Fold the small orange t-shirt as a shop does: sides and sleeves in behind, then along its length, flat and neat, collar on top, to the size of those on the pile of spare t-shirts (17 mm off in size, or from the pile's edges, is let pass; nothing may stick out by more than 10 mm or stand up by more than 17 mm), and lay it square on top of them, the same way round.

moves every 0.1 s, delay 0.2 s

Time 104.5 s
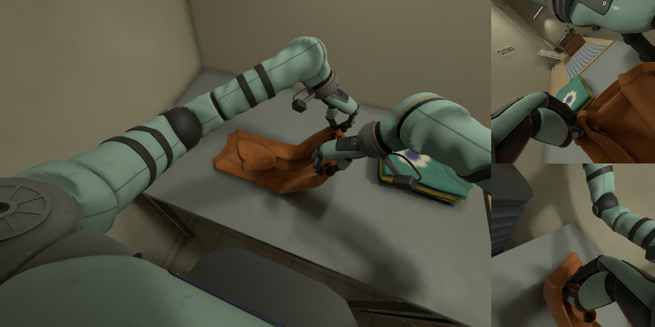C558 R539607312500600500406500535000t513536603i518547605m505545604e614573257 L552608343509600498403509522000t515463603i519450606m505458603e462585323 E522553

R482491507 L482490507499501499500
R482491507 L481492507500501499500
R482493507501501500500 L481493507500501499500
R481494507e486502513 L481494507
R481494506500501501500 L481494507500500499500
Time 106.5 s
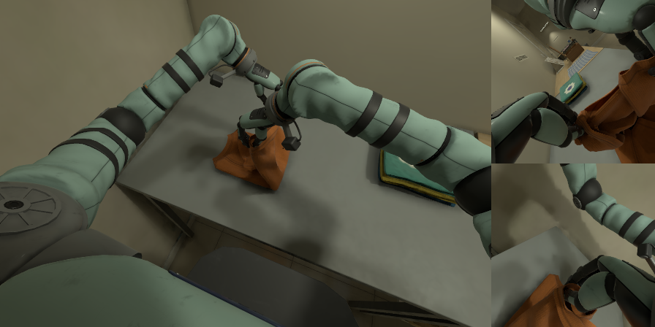C558 R499606329500600499409500541000t513536603i518547605m505545604e582571282 L512606360517598495405518526000t515463603i519450606m505458603e432585323 E522553

R485509505 L485509506500500499500
R486510505501501500500 L486510506500500499500
R486511505 L486511505500501499500
R486512505500501500500 L486512504
R487513504500502500500 L486513504
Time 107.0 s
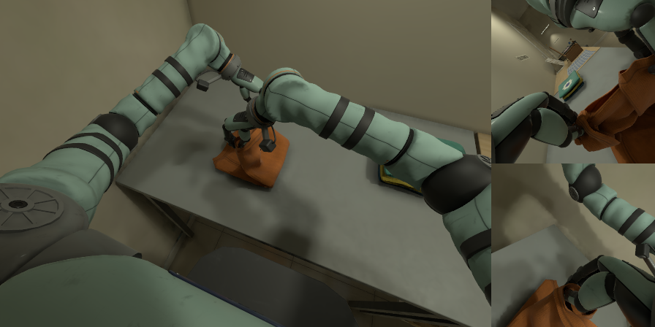C558 R491612333500600500409500542000t513536603i518547605m505545604e572574284 L503612364519598494406520527000t515463603i519450606m505458603e429588320 E522553

R488513503 L487513504500500499500
R489513503 L489513504499501499500
R490514503501501501500 L490515503499501499500
R491516503 L491516503
R492516502501501500500 L492515503501501499500
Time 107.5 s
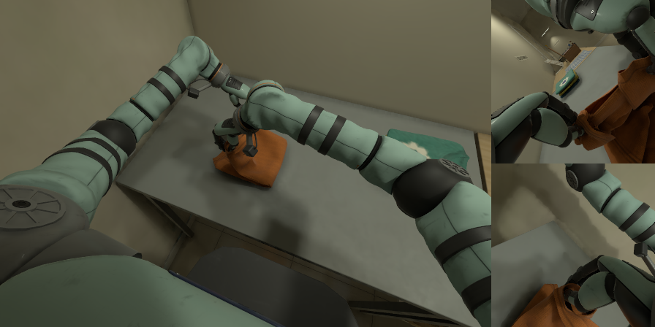C558 R484621336500600499410500544000t513536603i518547605m505545604e564577283 L496621367521597493407523528000t515463603i519450606m505458603e428590319 E522553

R494514502 L493514502
R495511501500501500500e491500500 L495512501500500500500
R496510500e493496502 L496510500500500500500
R498507499e495496502 L498507500
R499503499e497497501 L499504499500500500500
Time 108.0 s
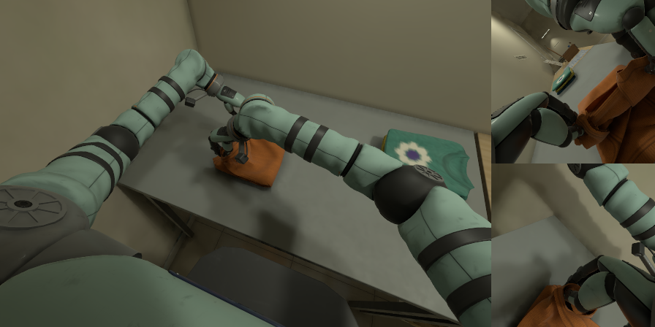C558 R480629337500600499411500545000t513536603i518547605m505545604e558579283 L493629369523597493407524529000t515463603i519450606m505458603e429592317 E522553

R500500499
hold
hold
hold
hold
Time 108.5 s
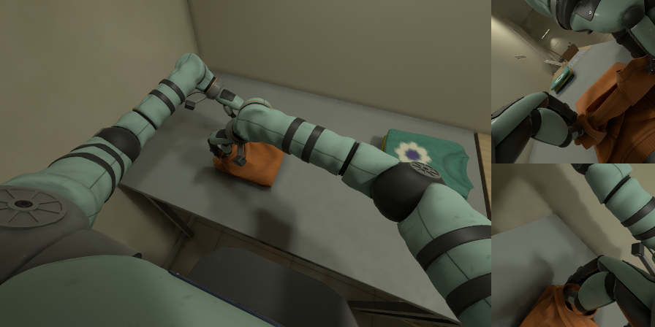C558 R480631338500600500411500545000t513536603i518547605m505545604e558578283 L492631369523597493407524529000t515463603i519450606m505458603e429593317 E522553

R502498498 L502498499
hold
R502498498 L502498498
L501498498
hold
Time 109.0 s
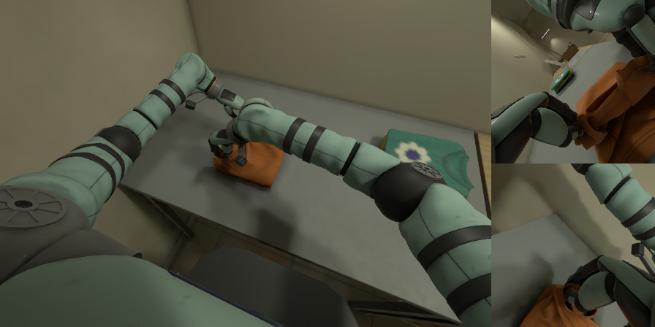C558 R480631337500600500411500545000t513536603i518547605m505545604e559578283 L493631369523597493407524529000t515463603i519450606m505458603e429593317 E522553

hold
hold
hold
hold
R500500498 L500500499
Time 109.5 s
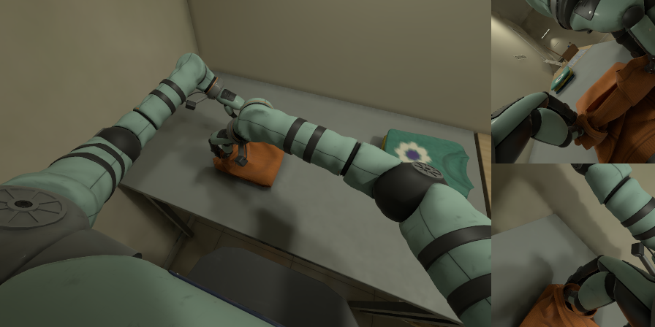C558 R480631337500600500411500545000t513536603i518547605m505545604e559578283 L493631369523597493407524529000t515463603i519450606m505458603e429593317 E522553

R500502498500501500500e499497501 L501502499500500499500
R501504498e500495502 L501503498500501499500
R501505498501501500500e500497501 L501505498500501499500
R501507497e499499500 L501507499
R502509497500501500500e499500500 L502508498500501499500
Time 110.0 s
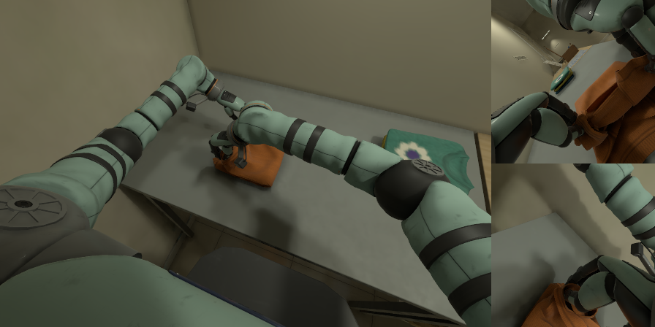C558 R480633337500600500411500546000t513536603i518547605m505545604e559577284 L493633369524597492408525530000t515463603i519450606m505458603e430594317 E522553

R502509497e498500500 L502509498500501499500
R502508498e498500500 L502508498500500499500
R502506498e498499500 L502506498
R502505498e498499501 L501505498500500499500
R501503498e498498501 L501502498
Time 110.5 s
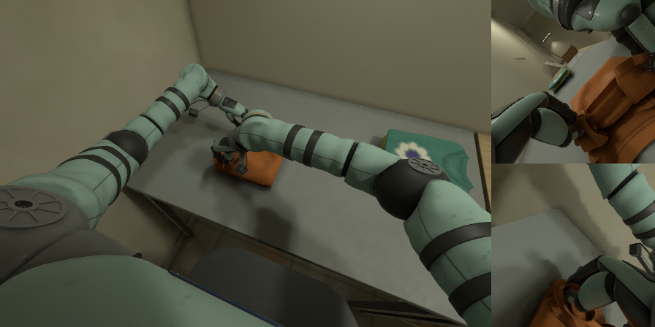C558 R481638337500600500412500547000t513536603i518547605m505545604e559577284 L494638369526596492409527530000t515463603i519450606m505458603e433595316 E522553

R501502498e498497501 L501501498
hold
hold
hold
R500495498 L500495499
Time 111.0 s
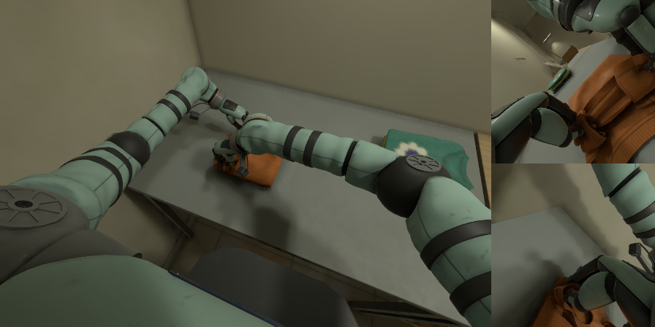C558 R481640337500600500412500547000t513536603i518547605m505545604e558575285 L494640369527596492409528530000t515463603i519450606m505458603e433596316 E522553

R501492498 L500492499
R502488498 L501488498500499501500
R502485498 L502485498
R503482497500499500500 L503482497500499501500
R504480497 L504480496500499502500
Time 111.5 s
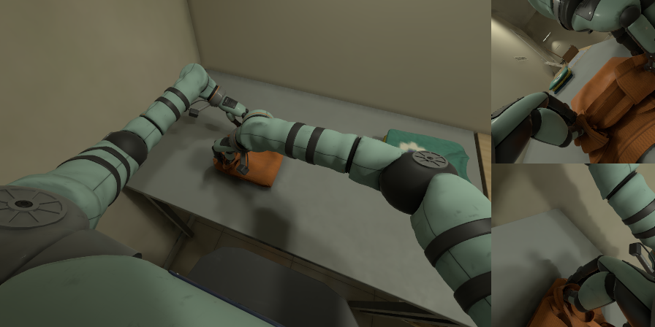C558 R482636336500600500412500547000t513536603i518547605m505545604e560573285 L494636368526596492408527529000t515463603i519450606m505458603e432595316 E522553

R505480496500499501500 L505480496
R505481495 L506480496500500501500
R507481496500499500500 L508481496501499501500
R509481495 L509481495
R511482494500499500500 L510481494500500501500e504498503
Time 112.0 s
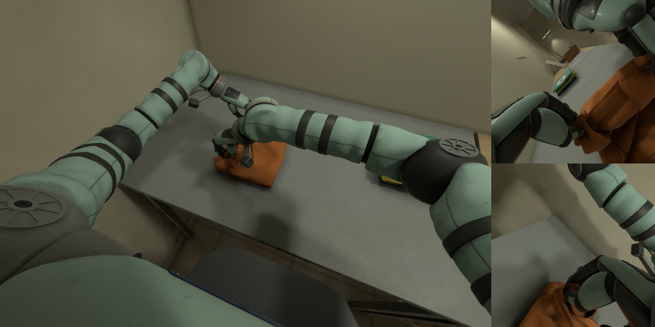C558 R484626335500600500411499545000t513536603i518547605m505545604e566567287 L497626367523597493407524528000t515463603i519450606m505458603e429592317 E522553

R512482493499499500500 L512482494500500501500
R512483493499499500500 L513483494
R512484493500499500500 L512484493500500501500
R512484493 L512484493500499501500
R513484493 L513484493
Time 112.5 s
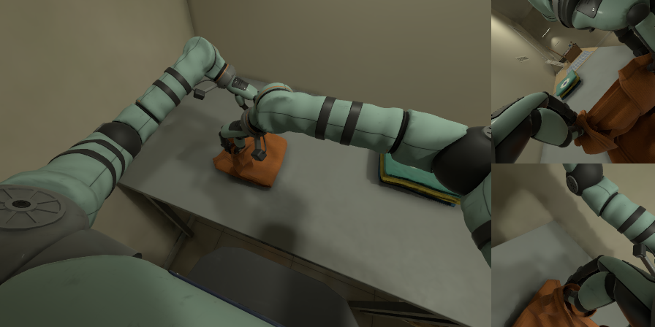C558 R490617332500600500410500544000t513536603i518547605m505545604e574562287 L503617364521598493406522528000t515463603i519450606m505458603e430590319 E522553

R514485493499499500500 L514484493500500501500
R514486493 L514485493501500501500
R514486493500499500500 L515486493
R515487492 L515486492500500500500
R516488492 L515487492500499501500
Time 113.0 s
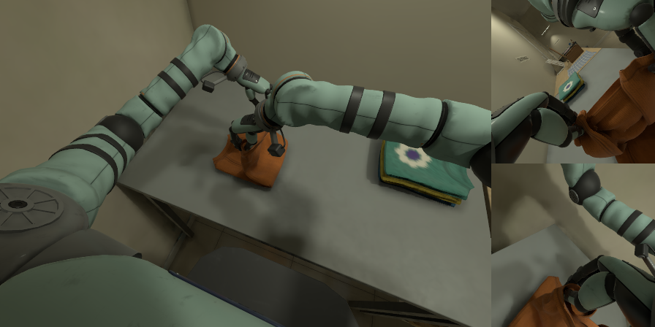C558 R497609329500600500409499542000t513536603i518547605m505545604e583557285 L510609361520598494406521527000t515463603i519450606m505458603e432588321 E522553

R516488492 L516488492
R516489492500499500500 L516490492
R516490492 L517490491500500501500
R517491491499499500500 L518490491
R518492491 L518491491501499501500
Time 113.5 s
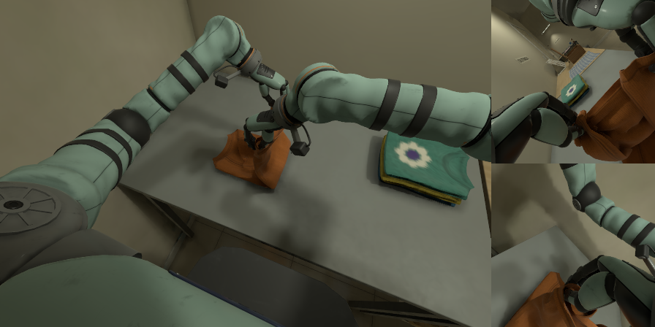C558 R506604326500600501409499542000t513536603i518547605m505545604e592554281 L519604358518598494405519526000t515463603i519450606m505458603e437586323 E522553

R518493491500499500500e516493491 L518492491501499501500
R518494491e515494491 L517494491
R517496491500499499500 L517496491500500501500
R516499492 L517499492500499502500
R516502492499499500500 L516501492
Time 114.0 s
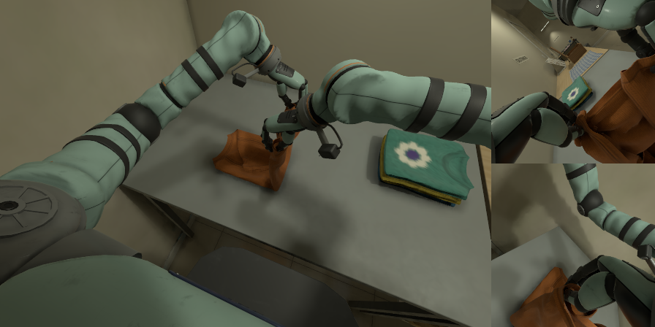C558 R516601321500600501408500540000t513536603i518547605m505545604e600551276 L528601354516599495405517525000t515463603i519450606m505458603e443584325 E522553

R515505492499498500500 L514505492501499501500
R512507494 L511506493
R509507495 L509505494501500501500
R506504496 L506504496
R504502497 L504503497
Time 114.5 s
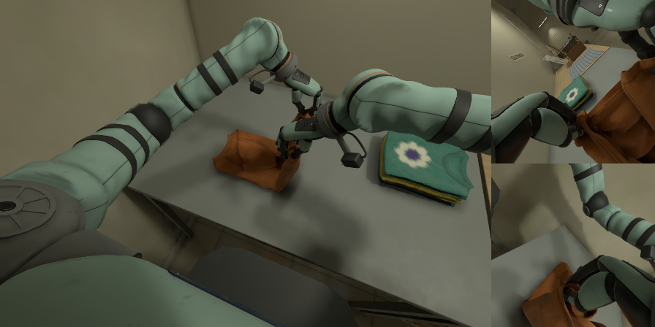C558 R523604318500600500408500538000t513536603i518547605m505545604e606553272 L535604350514599496404514524000t515463603i519450606m505458603e448585325 E522553

hold
hold
hold
hold
hold
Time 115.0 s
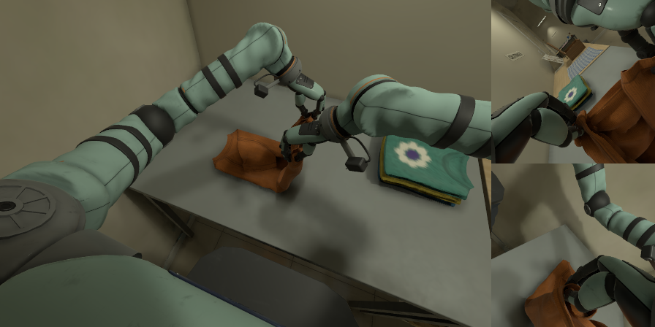C558 R524605318500600500408500538000t513536603i518547605m505545604e607554271 L537605350513599496404514524000t515463603i519450606m505458603e449585325 E522553

R499499499
L499499499
R499499499
hold
hold
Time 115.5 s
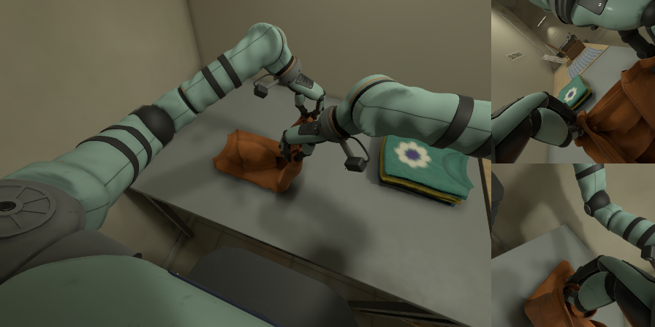C558 R524605318500600500408500538000t513536603i518547605m505545604e606554271 L536606350514599496404514524000t515463603i519450606m505458603e449586324 E522553

R498499499 L498498500
R495499501 L495498501
R491499502 L491499502
R488499503 L488499503500500499500
R486500504 L486500505
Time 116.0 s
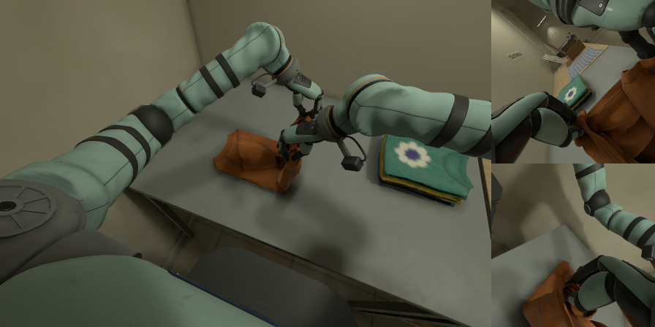C558 R522606319500600500408500538000t513536603i518547605m505545604e605554273 L534606351514599497404514524000t515463603i519450606m505458603e447586324 E522553

R485500505 L485501506499501499500
R485500506501501500500 L484501506
R484501505 L484501505500500499500
R484502505 L485502505500500499500
R485503505500501500500 L485503505500501499500
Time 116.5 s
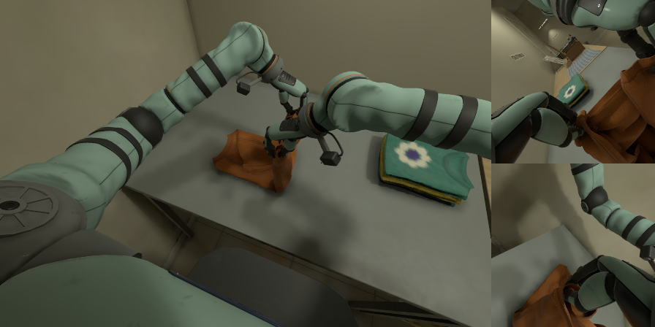C558 R514607322500600500408500539000t513536603i518547605m505545604e598555278 L526607354516599496404516525000t515463603i519450606m505458603e441586324 E522553

R486504505 L485504505500501499500
R486506505501501500500 L486505505
R486507504 L486507505500500499500e496506496
R486507504501501501500 L486507505
R487507504 L487508504500501499500
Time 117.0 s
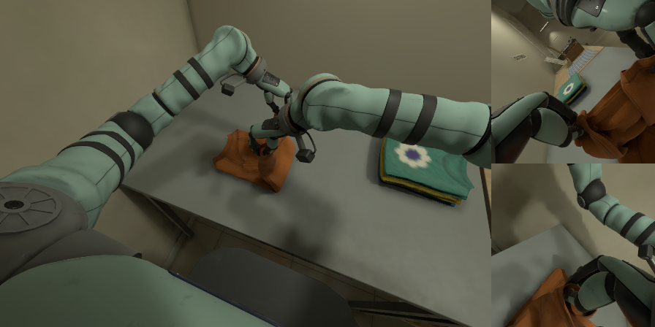C558 R505610326500600500408500540000t513536603i518547605m505545604e590557282 L518610358518598495405519526000t515463603i519450606m505458603e436589322 E522553

R488507504500501500500 L488508504
R488508504 L488509504
R488510504501501500500 L488509504500500499500
R489511503 L489510504
R490511503500501500500 L490511503499501499500
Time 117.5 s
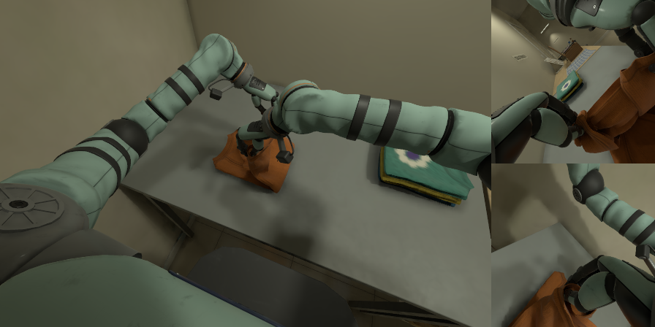C558 R498616329500600500409500541000t513536603i518547605m505545604e583561284 L511616361520598495406520526000t515463603i519450606m505458603e433591319 E522553

R490511503500501500500 L490511503
R491511503501501500500 L491511503500501499500
R491511502 L491512503
R491512502501501500500 L492512503500500499500
R492513502 L492513503500500499500
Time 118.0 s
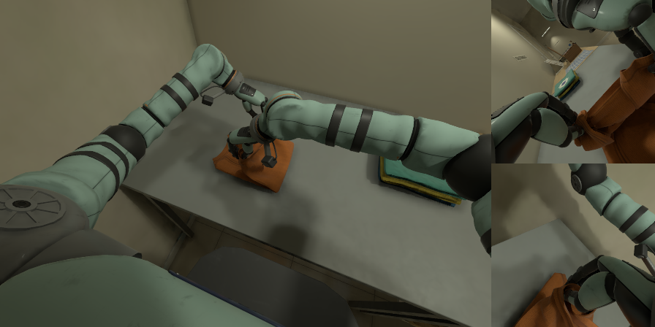C558 R493623331500600500410500543000t513536603i518547605m505545604e576566285 L505623363522597493407523528000t515463603i519450606m505458603e432593318 E522553

R493513502500501501500 L492513502500501499500
R493513502500501501500 L492513502
R493513502500501500500 L493513502500500499500
R493512502501502500500 L493512502500501499500
R493511502501502500500 L493511502500501499500
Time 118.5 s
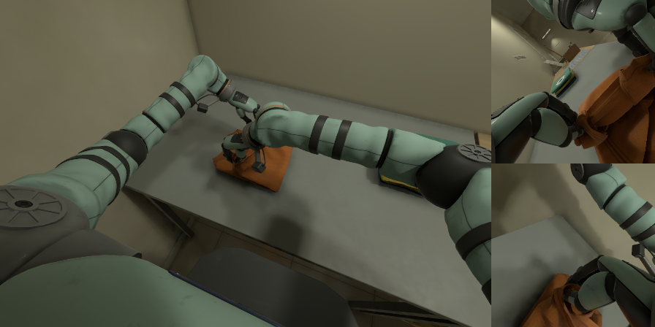C558 R488631333500600499410500544000t513536603i518547605m505545604e569571285 L501631365524597492407525528000t515463603i519450606m505458603e432595316 E522553

R494510501 L494509502500500499500
R495507500 L496507501500500499500
R497504500501501500500 L497504501500501499500
R499502500 L498502500
R500500499
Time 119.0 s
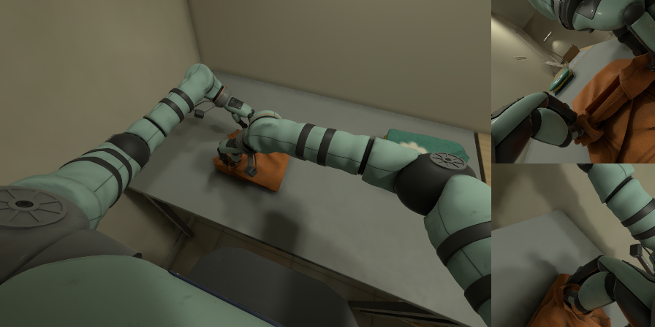C558 R485637335500600500411500546000t513536603i518547605m505545604e565574285 L498637367526596491408528529000t515463603i519450606m505458603e433596316 E522553

hold
hold
hold
hold
L501498499
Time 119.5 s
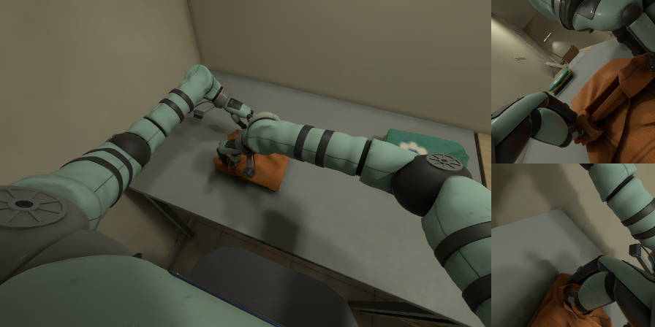C558 R485637335500600501412500547000t513536603i518547605m505545604e564575284 L498637367526596491409528529000t515463603i519450606m505458603e433596316 E522553

R501498498
hold
hold
hold
hold
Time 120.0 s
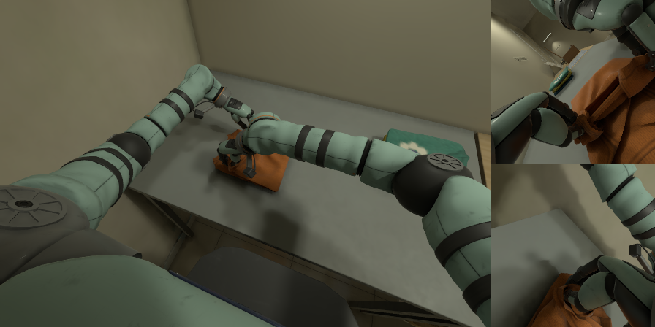C558 R485637335500600501412500547000t513536603i518547605m505545604e565575284 L498637367526596491409528529000t515463603i519450606m505458603e434596316 E522553

hold
hold
R500499499 L500499499
R499500500 L498499499
R497501500499500500500 L497500500
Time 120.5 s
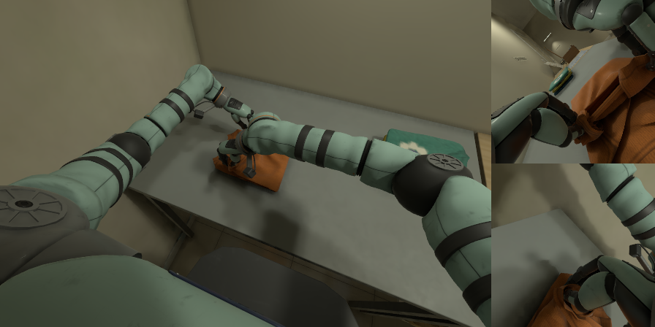C558 R485637335500600501411500547000t513536603i518547605m505545604e564575284 L498637367526596491408528529000t515463603i519450606m505458603e434596316 E522553

R496501500 L496501501
R494502500 L495502501
R494502501 L494502501
R495501500 L494502501
R496501499 L496501501
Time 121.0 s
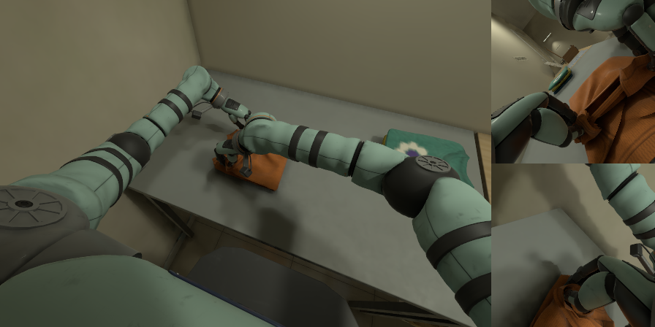C558 R482639336500600499411500546000t513536603i518547605m505545604e560576284 L495639368526596491409528529000t515463603i519450606m505458603e433596316 E522553

R497501499e494498501 L498500500
Re495495502 L499499499
L499499499
R500498499
hold
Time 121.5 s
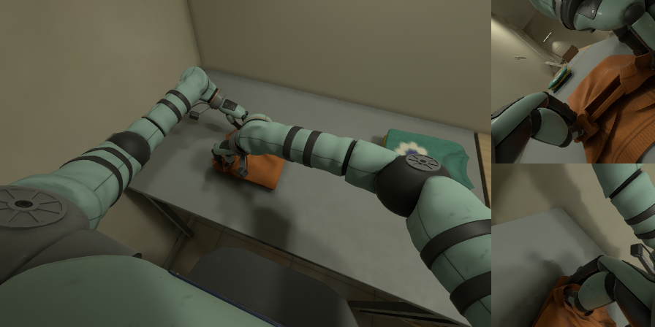C558 R481640336500600500411500546000t513536603i518547605m505545604e558575285 L494640369526596491409528529000t515463603i519450606m505458603e434596316 E522553

hold
hold
Rt505531481i498478488 Lt503470480
R500498499t503522489i498484493m499495498 L500498499t501478488i498521490m499505497
R499498499t501505498i499495498m499501500 L499498499t499496498i499509497m499497501
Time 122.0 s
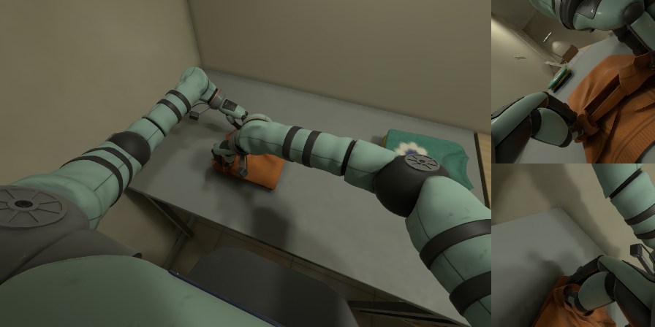C558 R481640336500600500411500546000t513536603i518547605m505545604e558575285 L494640369526596491409528529000t515463603i519450606m505458603e434596316 E522553

Rt500494501i500502500m499504501 Lt498506501i499502499m499494502
R499498499t500490501i500505500m500507501 L499498499t498512502i500498499m500489502
R498498499500501500500i500503501m500505501e496496502 L499498499t498508502i500501499m500493502
Rt500490501i500507501m500507501 L498498499t499512500i500494499m500491500
R499498499t500496500i500503500m500503500 L498498499t500503500i500498500m500498500
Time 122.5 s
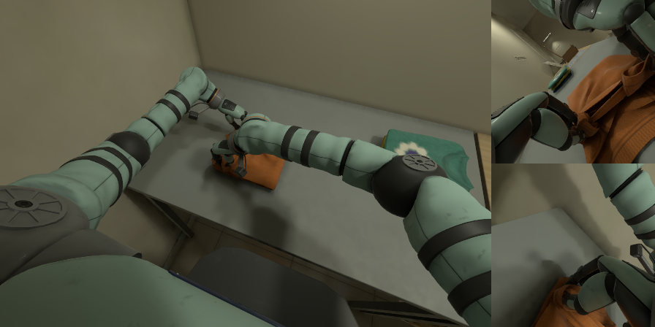C558 R480640336500600499412500547011t513528604i518551605m504551605e557574285 L493640369526596491409528530010t513472605i518449605m503449605e433596316 E522553

R499498500t500495500i500505500m500505500 L499497499t500505499i500494500m500495499
R499498499t500499500i500502500m500502500 L499497500t500501500i500497500m500498500
R498498499t500496500i500505500m500505500 L498498500t500505500i500494500m500495500
Ri500503500m500502500 L498498499t500502500i500497500m500498500
R498498499t500495500i500505500m500505500 L498498499t500505500i500495500m500495500
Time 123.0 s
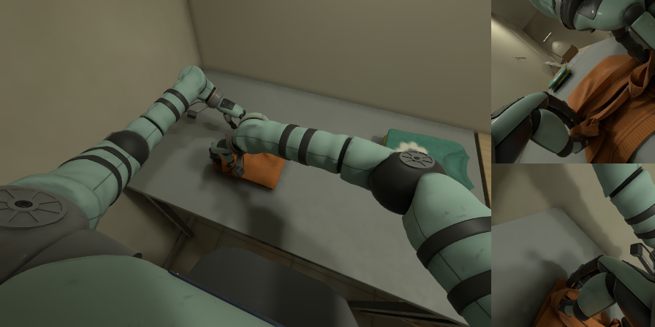C558 R479640337500600499412500547022t513522604i518557605m503557605e555574285 L492640370526596491409528529021t512478604i518444605m503443605e433595316 E522553

R498497499501500500500t500498500i500502500m500502500 L498498499t500502500i500498500m500498500
R498497499t500495500i500505500m500505500 L498497500t500506500i500495500m500494500
R498498499t500497500i500502500m500502500 L498497500t500503500i500498500m500498500
R498498500t500496500i500504500m500503500 L498497499501501501500t500504500i500496500m500496500
R498497500i500502500 L498496499
